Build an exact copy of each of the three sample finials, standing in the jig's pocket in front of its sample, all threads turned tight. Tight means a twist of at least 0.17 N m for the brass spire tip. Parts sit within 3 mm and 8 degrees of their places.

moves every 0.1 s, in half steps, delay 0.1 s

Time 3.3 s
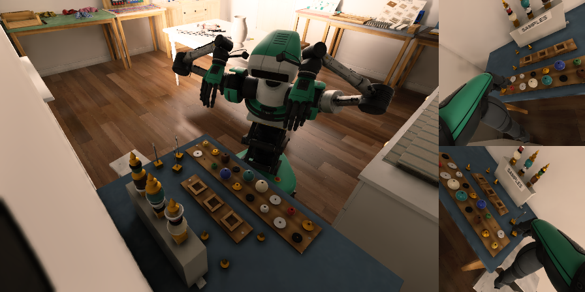C541 R503618466500600499457500410096t515488623i521606624m504606625r487607622l472604602e460611541 L570610416500600500542500591096t515512623i521394624m504394625r487393622l472396602e654604438

hold
R500496502 L500494502
R503486504e498496492 L501486504e495498495
R503472504498500500500e498488490 L503472506498500500500e492492491
R503462504e500476492 L503462506e493480495
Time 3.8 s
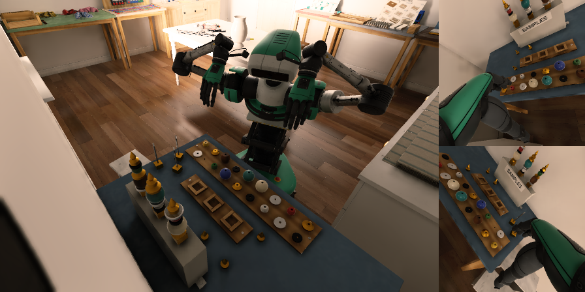C541 R504616467500600499457499410096t515488623i521606624m504606625r487607622l472604602e460610540 L570607417499600499542501591096t515512623i521394624m504394625r487393622l472396602e653604437

R501456506e504466499 L503454506e494470501
R501450504e505462495 L501448504e490466502
R500440502e507456495 L500440502500500500500e489460504
R502446500498500500500e508456498 L500446500e493458507
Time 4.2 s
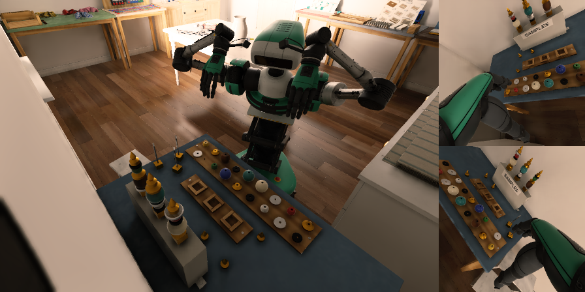C541 R504605468500600499457499410096t515488623i521606624m504606625r487607622l472604602e461602539 L571596418499600499542501591096t515512623i521394624m504394625r487393622l472396602e651596437

R502454502e507460503 L500456500e498462509
R500460500e505462505 L500462500e500466508
R500458500e507460505 L500458500e500462508
R500460500e505458507 L500458500e502460510
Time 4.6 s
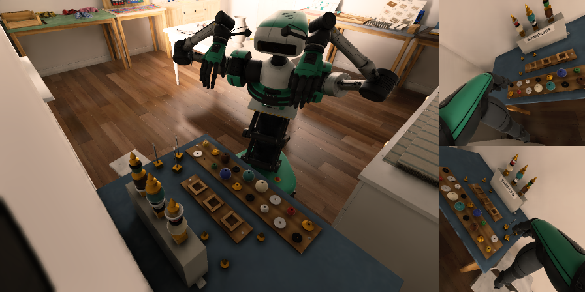C541 R504596467500600498457498410096t515488623i521606624m504606625r487607622l472604602e462594540 L571587418499600499542501591096t515512623i521394624m504394625r487393622l472396602e650588439

R500454502e507454507 L500454500e500458510
R500452500e507452507 L500452500e500456510
R500452500e509454504 L500452500e498456511
R500454498e507456505 L498454500e498458511
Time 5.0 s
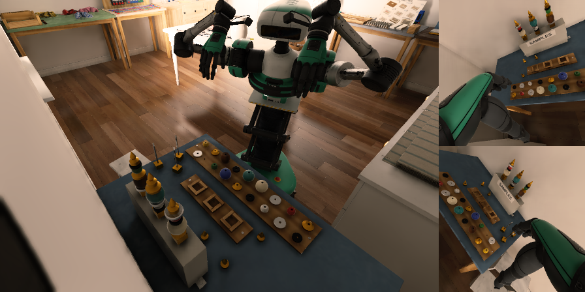C541 R504587468500600498457498410096t515488623i521606624m504606625r487607622l472604602e464585541 L571578418500600499542501591096t515512623i521394624m504394625r487393622l472396602e650579441

R500454500e507456505 L498454500e498458511
R500454500e507456505 L498454498e498458511
R500454500e509456502 L500454498e498458511
R500458498e509460502 L500458500e498462509
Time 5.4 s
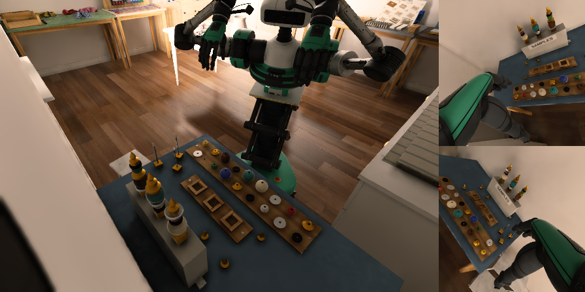C541 R504577467500600498457498410096t515488623i521606624m504606625r487607622l472604602e465576542 L570568417500600499542501591096t515512623i521394624m504394625r487393622l472396602e649571443

R500462498e507464503 L500462500e497468507
R500458498502500500500e506462501 L500458498e495466507
R500456500e508460500 L500456498e497460507
R500454500e508462498 L500454500e495462507
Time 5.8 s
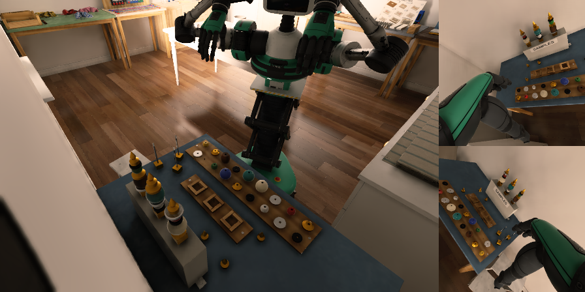C541 R504569467500600499457499410096t515488623i521606624m504606625r487607622l472604602e467568542 L570560417500600499542501591096t515512623i521394624m504394625r487393622l472396602e648563445

R500454500e508464498 L500456500e493464505
R500458498e506466499 L498460498502500500500e491466506
R499468496e506472499 L497468496e493474503
R497478496e504482497 L499478496e492484502
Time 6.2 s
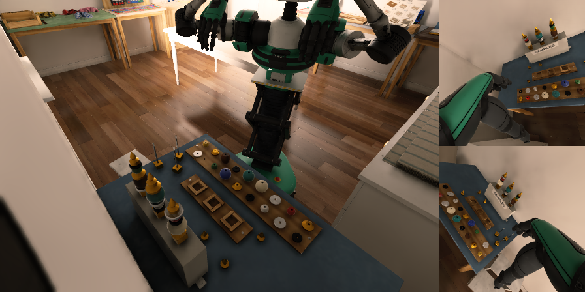C541 R504561467500600499457499410096t515488623i521606624m504606625r487607622l472604602e468561542 L570552417500600500542500591096t515512623i521394624m504394625r487393622l472396602e646557446

Re503496493 L500488498e493496497
R500498500 Le493506497
hold
hold
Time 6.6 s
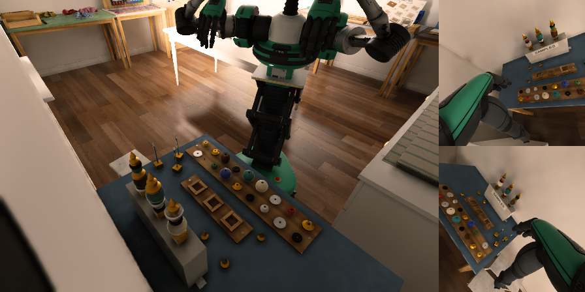C541 R503560466500600499457499410096t515488623i521606624m504606625r487607622l472604602e468561541 L570551416500600500542500591096t515512623i521394624m504394625r487393622l472396602e645557446

L500496500
hold
hold
B502502498
B506505495
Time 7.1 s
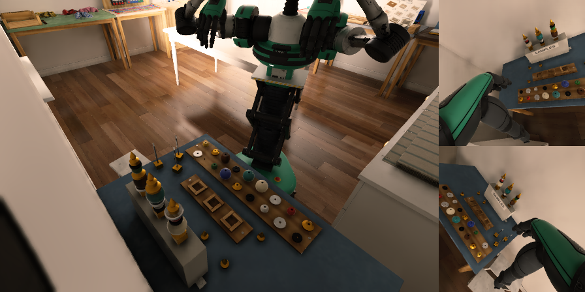C541 R503559467500600499457499410096t515488623i521606624m504606625r487607622l472604602e468561541 L570551416500600500542500591096t515512623i521394624m504394625r487393622l472396602e645556445

B511508491
R501500494502500500500 B516512488
B521516484
B526520480
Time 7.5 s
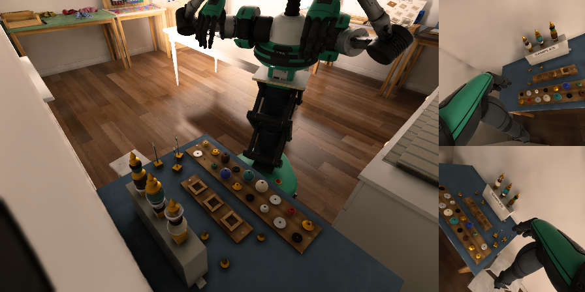C541 R502559462500600499454500411096t515488623i521606624m504606625r487607622l472604602e470561538 L567550410500600499545501589096t515512623i521394624m504394625r487393622l472396602e643556436

B530522476
B534525473
B537527471
B540529469
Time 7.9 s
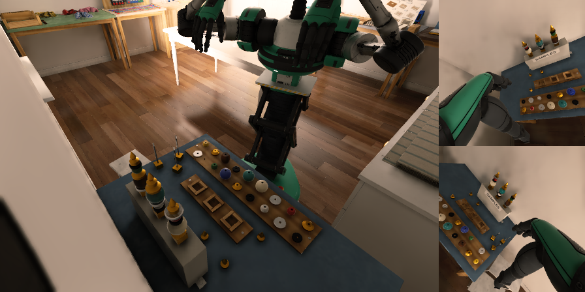C541 R499559453500600500448500415096t515488623i521606624m504606625r487607622l472604602e472561530 L560550396500600499551501586096t515512623i521394624m504394625r487393622l472396602e638556417

B542530468
B543532466
B544533465
B545533465
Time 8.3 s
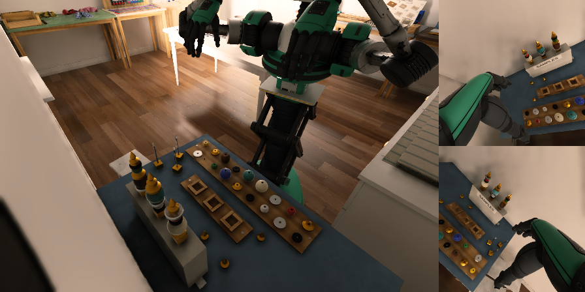C541 R495559440500600500440500420096t515488623i521606624m504606625r487607622l472604602e475561520 L550551378500600500559500581096t515512623i521394624m504394625r487393622l472396602e629556392

B545533465
B544532466
B543531467
B541529469
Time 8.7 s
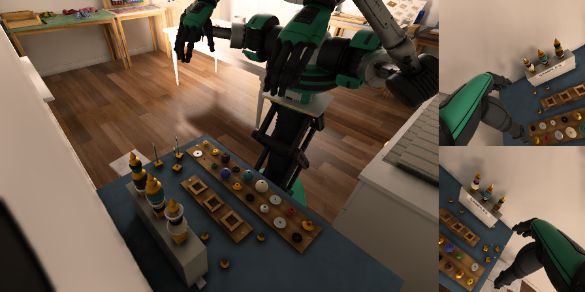C541 R489559428500600500433500426096t515488623i521606624m504606625r487607622l472604602e477561510 L538551361500600500566500575096t515512623i521394624m504394625r487393622l472396602e618556367

B538528470
B534525473
B531523476
B527520479
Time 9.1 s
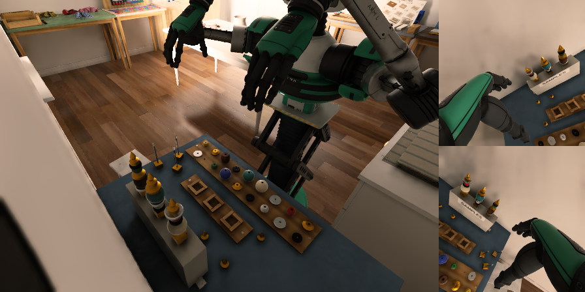C541 R483559419500600500427500431096t515488623i521606624m504606625r487607622l472604602e477561501 L526551348500600500572500569096t515512623i521394624m504394625r487393622l472396602e607556349

B522517482
B517513486
B512509490
B508506494
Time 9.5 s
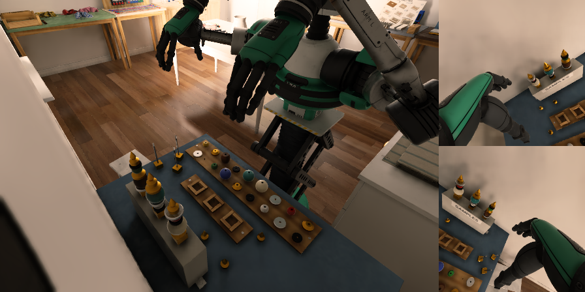C541 R479559414500600500424500435096t515488623i521606624m504606625r487607622l472604602e477561497 L520551341500600500575500566096t515512623i521394624m504394625r487393622l472396602e601556339

hold
hold
hold
hold
